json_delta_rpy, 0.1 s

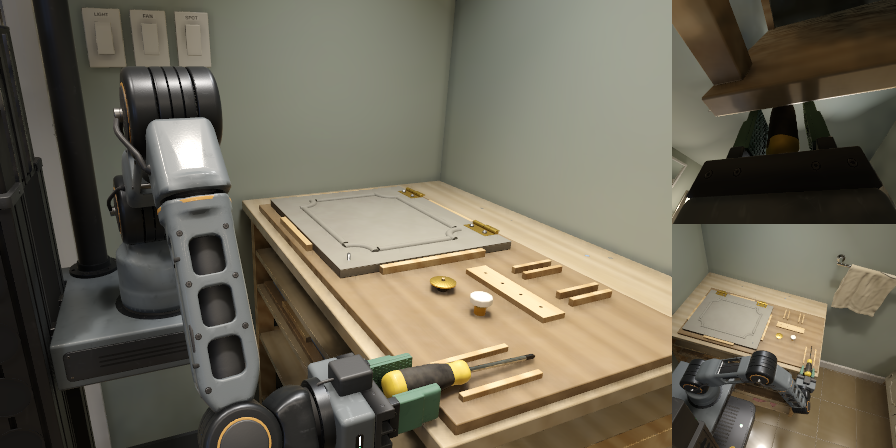R 292 -453 25, 100 2 1, -2 100 2, 45. Base. Camera 50 -822 362, 35 87 -33, 93 -37 1

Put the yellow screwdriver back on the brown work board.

{"arm": {"position": {"x": 1.0, "y": 0.2, "z": 3.3}, "rotation": {"roll": 0.2, "pitch": 1.6, "yaw": 0.0}}}
